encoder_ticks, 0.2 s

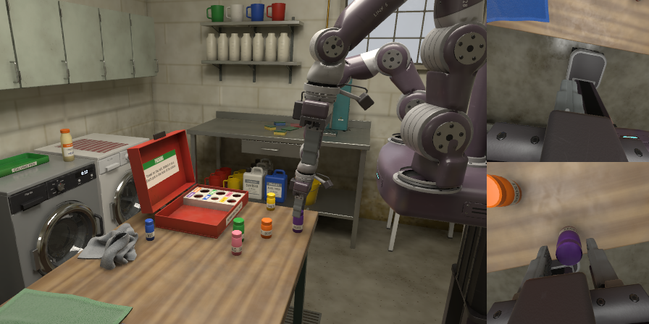R joints 2 31 63 78 -13 1 12, 393 -203 83, 11 -1 -99, -3 -100 0, 51. L joints 19 -4 -3 140 2 41 -20, 297 263 418, 10 1 -100, 0 -100 -1, 0. Torso joints 937. Base. Camera 189 977 623, 32 -90 -29, -94 -34 1
2074,2401,2769,2937,1906,2059,2184,51,2261,2005,2010,3645,2072,2517,1819,0,937,0,0,2048

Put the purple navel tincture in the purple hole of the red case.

2073,2400,2769,2938,1906,2060,2185,30,2261,2005,2010,3645,2072,2517,1819,0,937,0,0,2048
